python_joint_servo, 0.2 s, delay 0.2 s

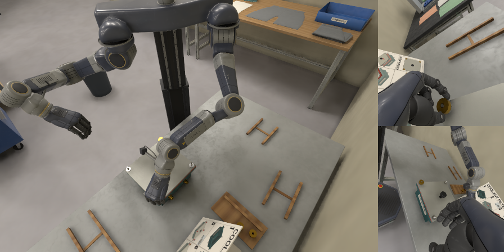R joints 107 70 -69 95 110 -109 -80, 266 -436 322, 0 -1 -100, 26 97 -1, 40, tips 15 19 124, 21 74 126, 4 74 125, -13 75 122, -28 76 109. L joints -14 57 -71 52 36 -50 29, 528 -190 125, 0 0 -100, -76 65 0, 6, tips 2 -32 125, 29 -61 126, 7 -44 70, -10 -40 63, -21 -40 57. Torso joints 753. Base. Camera 855 -88 916, -64 10 -76, 22 97 -5
right.servo_j([1.864, 1.226, -1.206, 1.658, 1.916, -1.906, -1.396])
right.gripper.move(0.040)
right.move_thumb(0.015, 0.019, 0.124)
right.move_index(0.021, 0.074, 0.126)
right.move_middle(0.004, 0.074, 0.125)
right.move_ring(-0.013, 0.075, 0.122)
right.move_little(-0.028, 0.076, 0.109)
left.servo_j([-0.239, 0.998, -1.239, 0.915, 0.622, -0.869, 0.514])
left.gripper.move(0.006)
left.move_thumb(0.002, -0.032, 0.125)
left.move_index(0.029, -0.061, 0.126)
left.move_middle(0.007, -0.044, 0.070)
left.move_ring(-0.010, -0.040, 0.063)
left.move_little(-0.021, -0.040, 0.057)
torso.move(0.753)
base.move(0.000, 0.000, 0.000)

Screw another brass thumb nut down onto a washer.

right.move_middle(0.004, 0.073, 0.125)
right.move_little(-0.028, 0.077, 0.109)
left.servo_j([-0.238, 0.997, -1.239, 0.914, 0.624, -0.866, 0.509])
left.gripper.move(0.017)
left.move_thumb(0.007, -0.023, 0.124)
left.move_index(0.022, -0.071, 0.126)
left.move_middle(0.007, -0.044, 0.069)
left.move_little(-0.021, -0.040, 0.056)
